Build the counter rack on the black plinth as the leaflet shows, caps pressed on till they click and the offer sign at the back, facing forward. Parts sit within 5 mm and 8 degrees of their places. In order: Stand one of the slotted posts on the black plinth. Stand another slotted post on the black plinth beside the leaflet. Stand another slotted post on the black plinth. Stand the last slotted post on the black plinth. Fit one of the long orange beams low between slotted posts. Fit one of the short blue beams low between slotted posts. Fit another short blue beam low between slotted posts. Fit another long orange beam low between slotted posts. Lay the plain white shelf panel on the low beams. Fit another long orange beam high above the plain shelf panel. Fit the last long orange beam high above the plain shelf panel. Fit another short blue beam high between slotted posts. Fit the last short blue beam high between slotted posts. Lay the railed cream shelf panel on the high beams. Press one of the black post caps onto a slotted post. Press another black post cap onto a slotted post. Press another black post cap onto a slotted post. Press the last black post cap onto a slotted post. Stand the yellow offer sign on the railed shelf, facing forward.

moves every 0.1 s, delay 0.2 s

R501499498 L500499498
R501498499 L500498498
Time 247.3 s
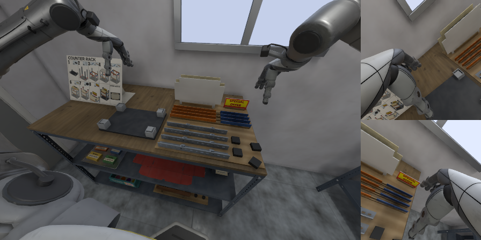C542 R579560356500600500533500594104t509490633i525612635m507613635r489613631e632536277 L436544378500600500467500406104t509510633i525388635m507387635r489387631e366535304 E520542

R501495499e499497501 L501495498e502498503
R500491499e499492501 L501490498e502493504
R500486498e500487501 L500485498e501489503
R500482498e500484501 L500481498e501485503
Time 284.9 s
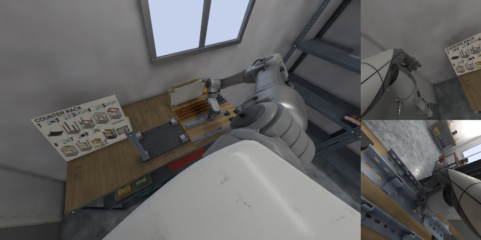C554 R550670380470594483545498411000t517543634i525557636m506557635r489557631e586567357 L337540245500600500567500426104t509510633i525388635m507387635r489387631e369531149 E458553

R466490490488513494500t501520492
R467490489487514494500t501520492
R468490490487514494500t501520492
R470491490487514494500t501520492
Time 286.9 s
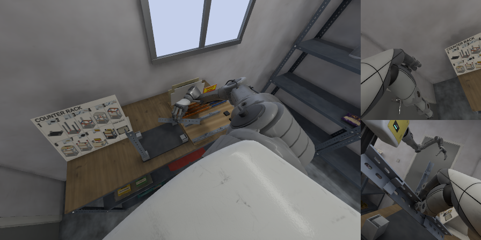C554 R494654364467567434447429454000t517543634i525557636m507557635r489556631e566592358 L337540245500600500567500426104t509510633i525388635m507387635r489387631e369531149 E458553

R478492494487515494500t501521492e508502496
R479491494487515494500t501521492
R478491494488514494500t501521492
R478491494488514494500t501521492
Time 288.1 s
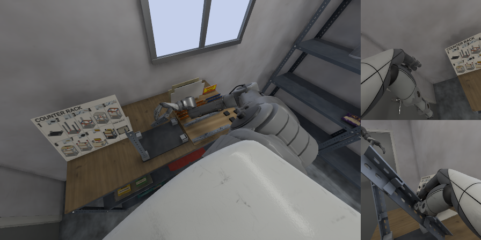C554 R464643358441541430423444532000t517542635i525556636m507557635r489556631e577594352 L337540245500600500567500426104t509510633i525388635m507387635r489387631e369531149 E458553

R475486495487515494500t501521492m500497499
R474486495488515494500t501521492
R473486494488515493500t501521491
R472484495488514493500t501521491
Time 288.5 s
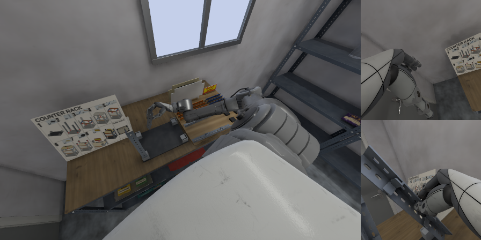C554 R453639357431535436427460556000t517542635i526556636m507557635r489557631e579598349 L337540245500600500567500426104t509510633i525388635m507387635r489387631e369531149 E458553

R471483495487514493500t501521491
R470482496488514494500t501521492m499496498
R470481497489514494500t501521492
R471482498489513494500t501521492
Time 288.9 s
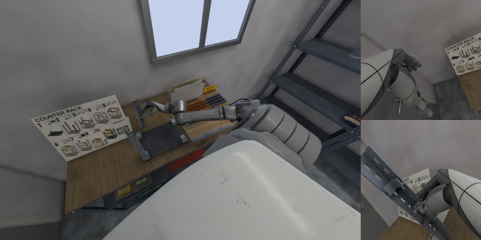C554 R441633355423531444437479575000t517543634i526556636m507557635r489557631e578609341 L337540245500600500567500426104t509510633i525388635m507387635r489387631e369531149 E458553

R477486499491511495500t501521492
R483492499494508497500t501521492
R491503500t501521492
R497513500t501521492
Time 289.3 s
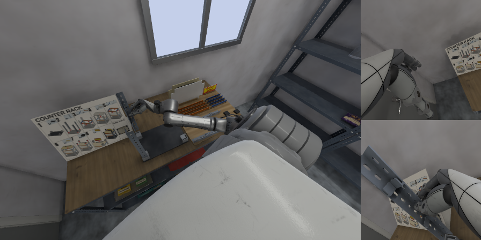C554 R430628355417530452449496586000t517543634i526556636m506557635r489557631e567625329 L337540245500600500567500426104t509510633i525388635m507387635r489387631e369531149 E458553

R502512500t501521492
R503504499500501500500t501521492
Rt501521491
R501498499t501521492
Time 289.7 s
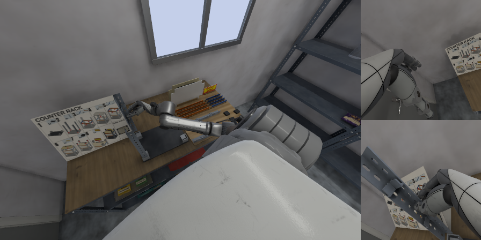C554 R426631355416530455453500588000t517542635i526556636m506557635r489557631e563629326 L337540245500600500567500426104t509510633i525388635m507387635r489387631e369531149 E458553

Rt501521492
R501502500501500500500t501521492
R502505499501500499500t501521492
R503507499501500499500t500521491
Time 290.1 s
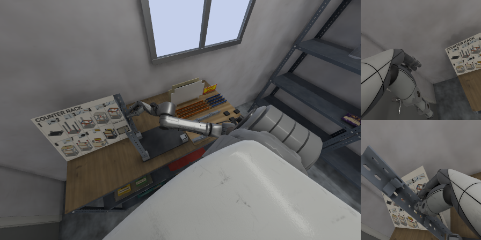C554 R426631355415530456454500589000t517543635i526556636m506557635r489557631e563630325 L337540245500600500567500426104t509510633i525388635m507387635r489387631e369531149 E458553

R503505499501500499500t500521491
R502503499t500521492
Rt500521492
Rt500521492
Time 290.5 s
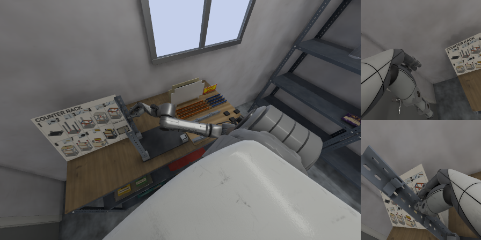C554 R426634355416532457454499589000t517543634i526556636m506557635r489557631e563630324 L337540245500600500567500426104t509510633i525388635m507387635r489387631e369531149 E458553

Rt500521492
Rt500521492
Rt500521492
Rt500521491
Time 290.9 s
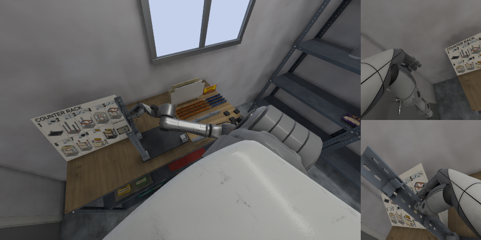C554 R426635355416532457454499589000t517542635i526556636m506557635r489557631e563630324 L337540245500600500567500426104t509510633i525388635m507387635r489387631e369531149 E458553

R503498500t500521491
Rt500521491
Rt500521492
Rt500521492
Rt500521492
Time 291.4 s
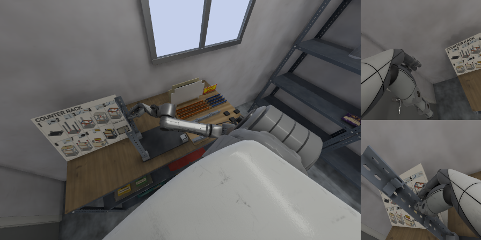C554 R427634355416532457454499589000t517543634i526556636m506557635r489557631e563630324 L337540245500600500567500426104t509510633i525388635m507387635r489387631e369531149 E458553

R502500499t500521492
R501501499500500499500t500521492
R501503499t500521492
R501504500t500521491
R502506500t500521491
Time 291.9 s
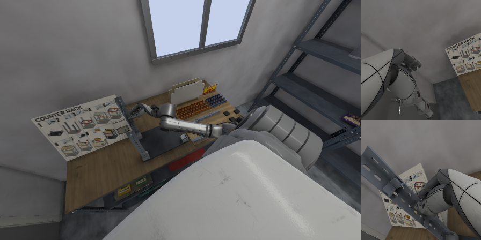C554 R427635355416533457454499589000t517542634i526556636m506557635r489557631e563630324 L337540245500600500567500426104t509510633i525388635m507387635r489387631e369531149 E458553

R502505500t500521492
R502503499t500521492
Rt500521492
Rt500521492
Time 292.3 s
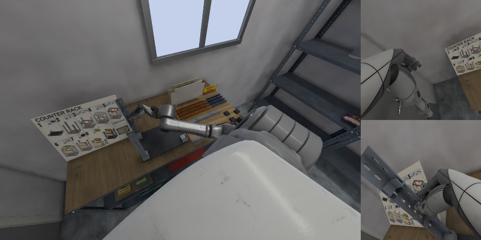C554 R427637355416533457454499589000t517543634i526556636m506557635r489557631e563630323 L337540245500600500567500426104t509510633i525388635m507387635r489387631e369531149 E458553

Rt500521492
R501499500t500521492
R501503500t500521491
R501510500t500521491
R502516500t500521492
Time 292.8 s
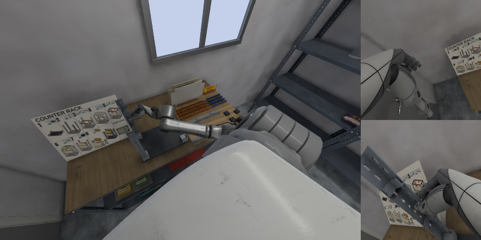C554 R426638355416533457454499589000t517542635i526556636m506557635r489557631e563631323 L337540245500600500567500426104t509510633i525388635m507387635r489387631e369531149 E458553

R502517500t500521492
R502513500t500511496i499495498m500498499r500498499
R502506500t500500499i500501500m500499500r500499500
Rt500499500m500501500r500501500
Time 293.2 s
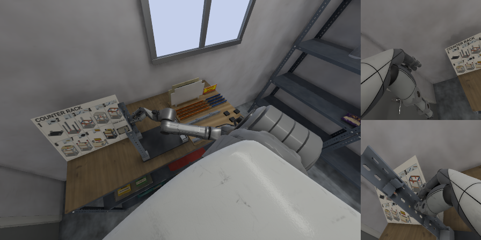C554 R426644355416533457454499589000t517542634i526556636m506557635r489557631e563631322 L337540245500600500567500426104t509510633i525388635m507387635r489387631e369531149 E458553

Rr500501500
Rt500499500i500501500m500501500r500502500
Rm500502500
Rt499496500i500505500m500505500r500505500
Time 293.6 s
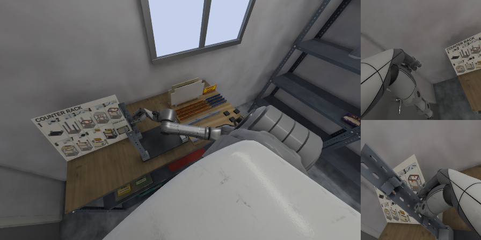C554 R426646355416533457454499589002t517540635i526558636m506558635r489558631e562632321 L337540245500600500567500426104t509510633i525388635m507387635r489387631e369531149 E458553

Rt499493500i499509500m500508500r500509500
Rt499494500
Rt500497500
hold
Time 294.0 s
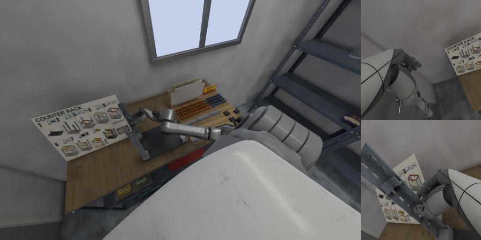C554 R427646355416533457454499589011t516536635i526563636m506563635r489564631e562632321 L337540245500600500567500426104t509510633i525388635m507387635r489387631e369531149 E458553

hold
R506499502
R514499506
R521497509
R523493511
